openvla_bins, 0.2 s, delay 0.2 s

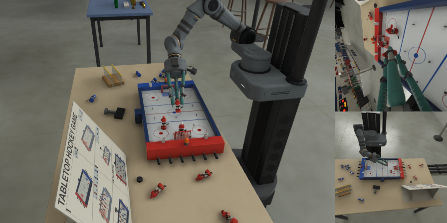R 42 -38 1190, 4 94 -34, -83 22 51, 29. Base. Camera 739, 1 -83 -55

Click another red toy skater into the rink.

127 134 135 127 124 130 44 128 128 128
